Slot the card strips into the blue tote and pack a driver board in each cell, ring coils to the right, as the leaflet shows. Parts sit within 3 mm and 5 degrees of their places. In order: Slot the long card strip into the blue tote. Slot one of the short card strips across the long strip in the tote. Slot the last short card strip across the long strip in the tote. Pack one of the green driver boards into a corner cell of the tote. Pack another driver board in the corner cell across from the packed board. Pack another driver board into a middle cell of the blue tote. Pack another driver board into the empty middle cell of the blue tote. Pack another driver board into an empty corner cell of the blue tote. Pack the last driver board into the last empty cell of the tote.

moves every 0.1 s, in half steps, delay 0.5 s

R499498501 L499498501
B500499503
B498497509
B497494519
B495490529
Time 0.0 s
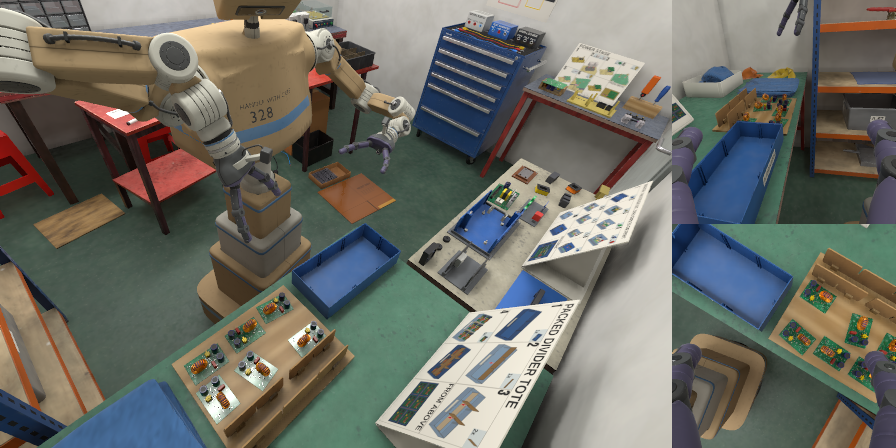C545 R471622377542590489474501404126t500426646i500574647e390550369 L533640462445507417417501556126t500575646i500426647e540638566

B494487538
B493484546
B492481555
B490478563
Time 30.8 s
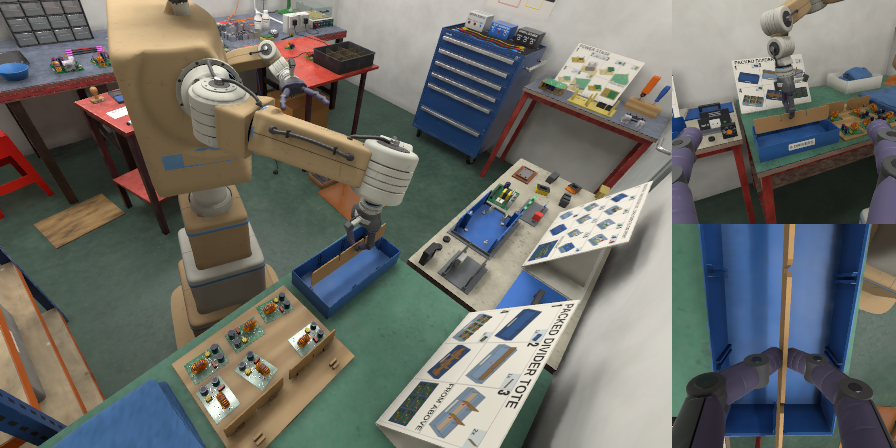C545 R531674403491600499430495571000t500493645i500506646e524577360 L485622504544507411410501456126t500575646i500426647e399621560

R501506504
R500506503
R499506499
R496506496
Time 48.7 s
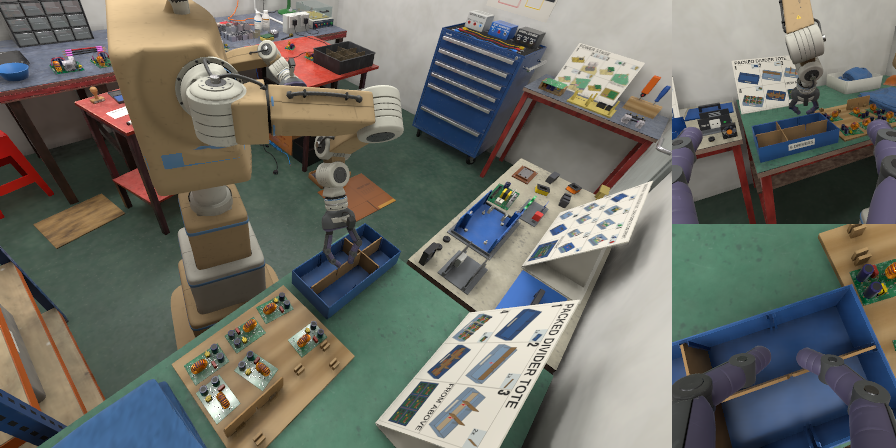C545 R521674387521584450407503464020t500481646i500518647e526573398 L485622504544507411410501456126t500575646i500426647e398620560

R446498387513544499500e380514298
R443498390514546498500e339518314
R441498388513544496500e320508350
R441498386512546495500e319486391 Le501498501
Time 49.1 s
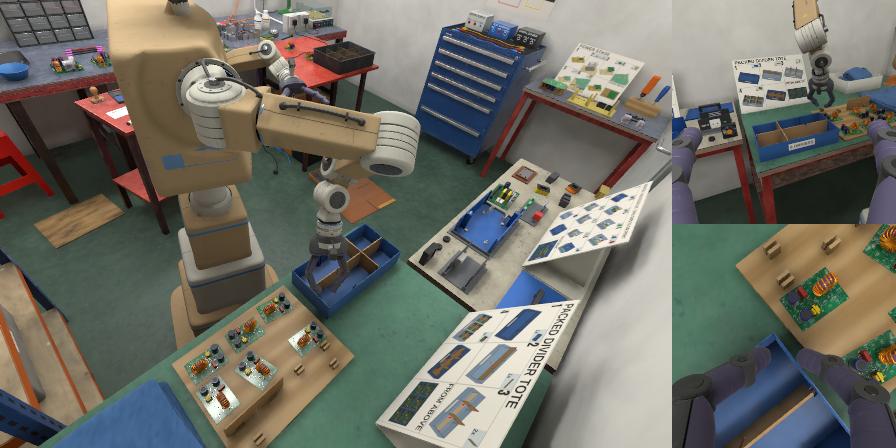C545 R509674364503589455400501496020t500481646i500518647e526572367 L485621504544507411410501456126t500575646i500426647e399621560

R443496387510546493500e340462432 Le501498501
R448494387509542492500e363454460
R454498399509538492500
R461504422507530493500
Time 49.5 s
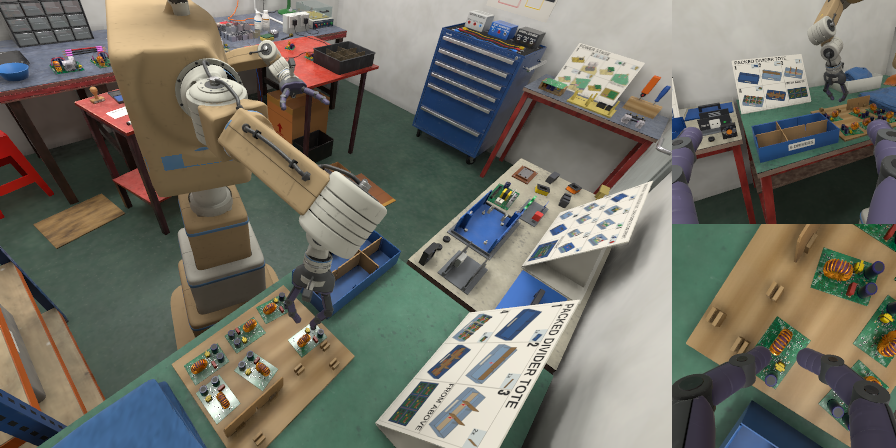C545 R498675342490594466404500527020t500481646i500518647e502575326 L485621504544507411410501456126t500575646i500426647e399621560

R470510443506520495500
R482510471502510496500
R491504487500504497500
hold
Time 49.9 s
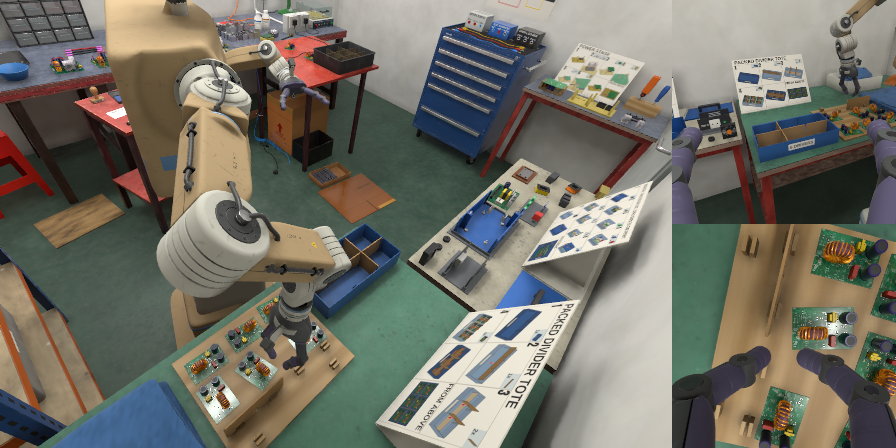C545 R486675319485596478417500556020t500481646i500518647e468570309 L485621504544507411410501456126t500575646i500426647e399620560

hold
hold
hold
R497498503
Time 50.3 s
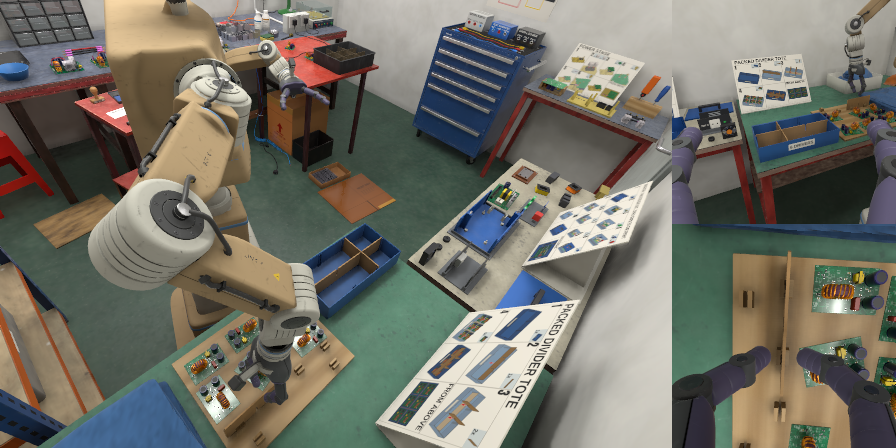C545 R480677306485598485427500569020t500481646i500518647e457567308 L485621504544507411410501456126t500575646i500426647e399620560

R498498504
hold
hold
hold
R497510503
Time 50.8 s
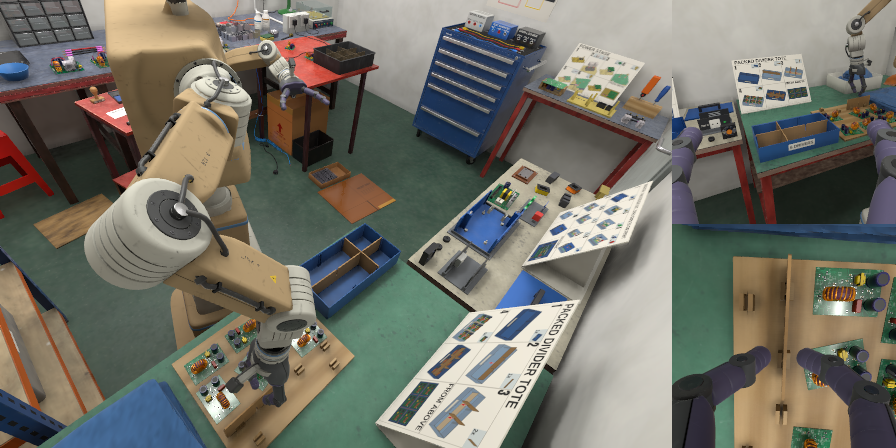C545 R480677306486598485428500569020t500481646i500518647e456567308 L485621504544507411410501456126t500575646i500426647e399620560

R496526501500502500500
R497534500
R499532501e518520499
R499528501e514518501
R499522501e513514502
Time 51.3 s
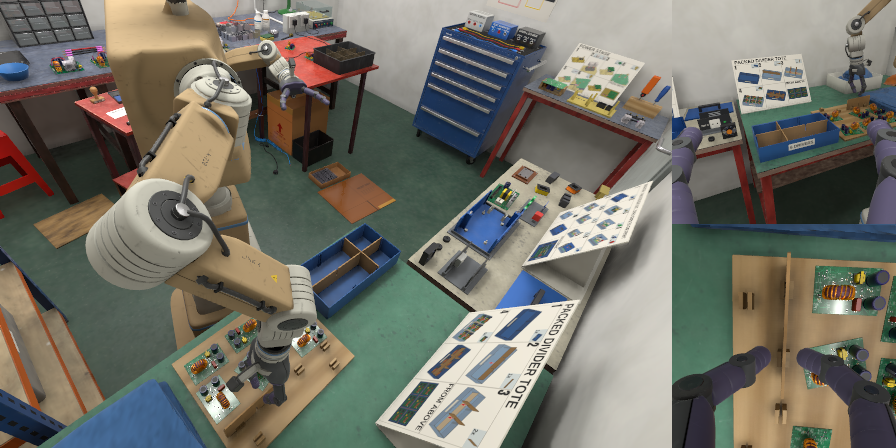C545 R480677306486598485428500569020t500481646i500518647e457567308 L485621504544507411410501456126t500575646i500426647e399620560

R497512503
hold
hold
R497496500t500506500i500494500
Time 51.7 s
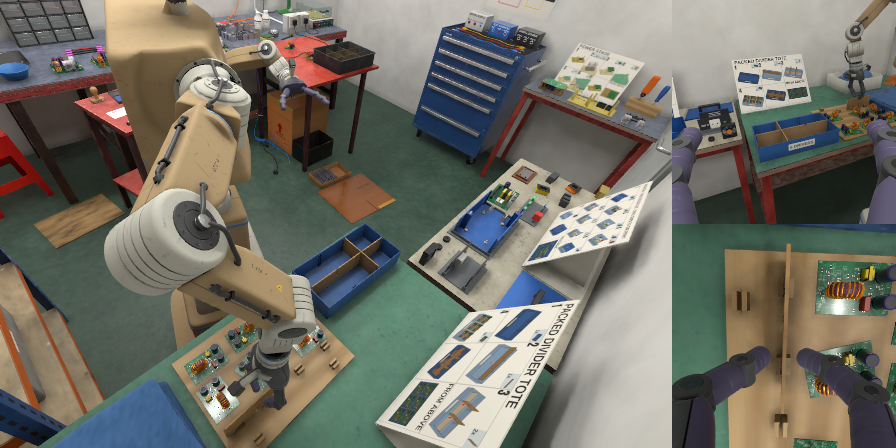C545 R480684306485598485428500570020t500481646i500518647e461570308 L485621504544507411410501456126t500575646i500426647e399620560

hold
Rt500506500i500494500
Rt500506500i500494500
Rt500505500i500494500
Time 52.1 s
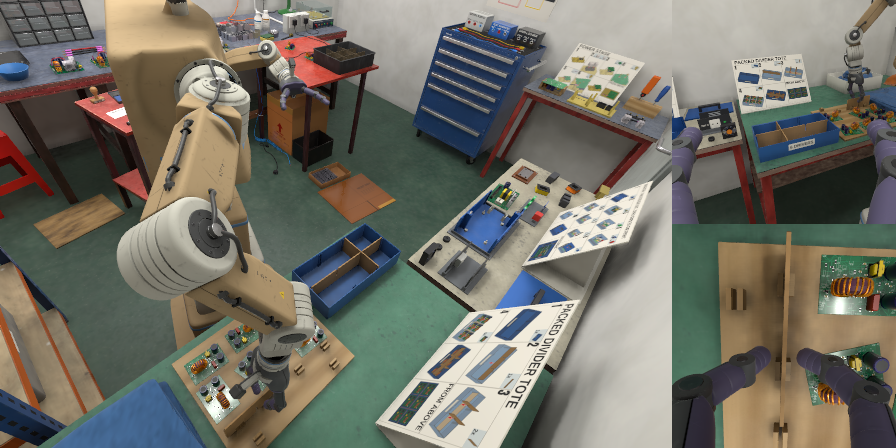C545 R480687307485598485428500570020t500481646i500518647e462572308 L485621504544507411410501456126t500575646i500426647e399620560

Rt500505500i500494500
Rt500501499i500498499
Rt500508496i500488494
Rt500514492i500479488
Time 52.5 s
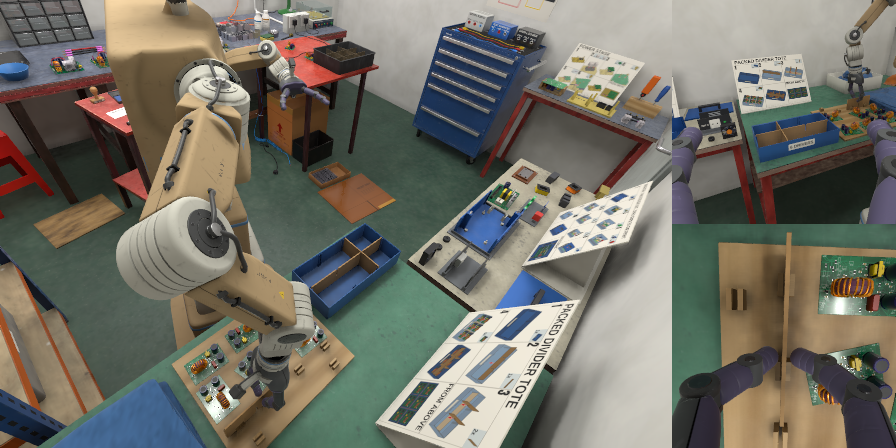C545 R480687306485598485428500570008t500488646i500512647e462572308 L485621504544507411410501456126t500575646i500426647e399620560

Rt500519490i500473484
hold
R497494500t500517491
R497480500
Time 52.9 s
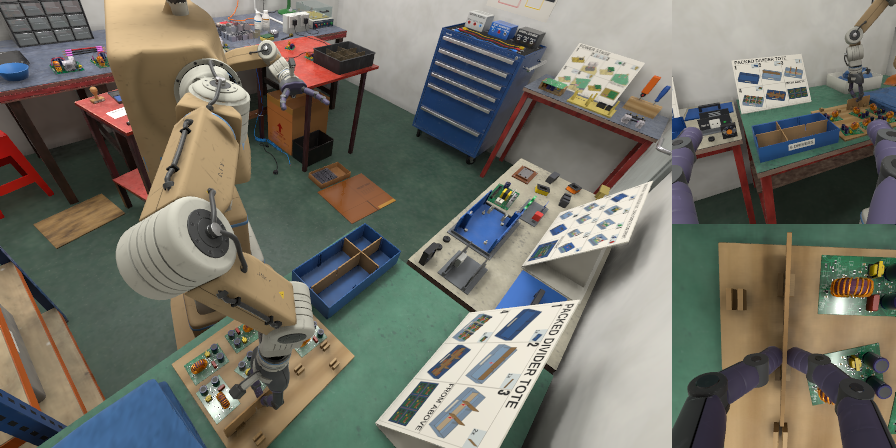C545 R480687306485598485428500570000t500491646i500508647e462572308 L485621504544507411410501456126t500575646i500426647e399620560

R499460501
R499442501
R497430503500498500500
R502428514500492500500e467472500
